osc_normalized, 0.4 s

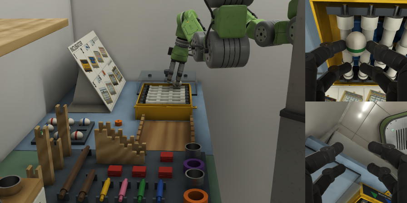R 450 -333 988, 0 0 -100, -97 24 0, 34, tips 18 -25 147, 18 25 147, -18 25 147, -18 -25 146. L 501 -52 936, 17 15 -97, -66 76 0, 25, tips 19 20 147, 18 -21 147, -18 -14 145, -18 13 144. Base. Camera -457 1001 1363, 67 -65 -34, -70 -71 -2

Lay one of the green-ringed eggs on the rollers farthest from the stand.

[0.000, 0.000, 0.000, 0.000, 0.000, 0.000, 0.46, 0.000, 0.000, 0.000, 0.000, 0.000, 0.000, 0.000, 0.000, 0.000, 0.000, 0.000, 0.000, 0.009, 0.007, -0.086, 0.000, 0.000, 0.000, 0.84, 0.000, -0.005, 0.001, 0.000, -0.012, 0.001, 0.000, -0.008, -0.001, 0.000, 0.009, 0.000, 0.000, 0.000, 0.000]
